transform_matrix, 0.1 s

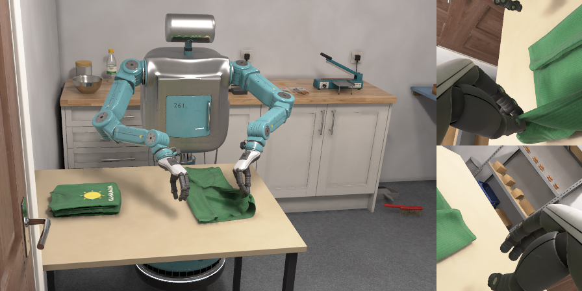R 678 -115 79, 31 4 -95, 86 41 30, 31, tips 15 24 124, 21 70 125, 4 69 125. L 681 120 91, 28 14 -95, -59 81 -6, 0, tips 15 -37 126, 21 -52 126, 4 -51 126. Base. Camera 2229 -354 856, -91 22 -35, 21 98 5
right matrix: -0.399 0.862 0.313 0.678 0.912 0.408 0.037 -0.115 -0.096 0.300 -0.949 0.079; gripper: 0.031; thumb: 0.015 0.024 0.124; index: 0.021 0.070 0.125; middle: 0.004 0.069 0.125
left matrix: -0.756 -0.589 0.285 0.681 -0.575 0.806 0.141 0.120 -0.313 -0.058 -0.948 0.091; gripper: 0.000; thumb: 0.015 -0.037 0.126; index: 0.021 -0.052 0.126; middle: 0.004 -0.051 0.126
base: 0.000 0.000 0.000

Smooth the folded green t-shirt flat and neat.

right matrix: -0.399 0.862 0.313 0.678 0.912 0.409 0.037 -0.115 -0.096 0.300 -0.949 0.079; thumb: 0.015 0.025 0.124; index: 0.021 0.070 0.126
left matrix: -0.750 -0.582 0.314 0.686 -0.568 0.810 0.142 0.103 -0.337 -0.072 -0.939 0.091; thumb: 0.016 -0.054 0.120; index: 0.020 -0.042 0.122; middle: 0.004 -0.046 0.124
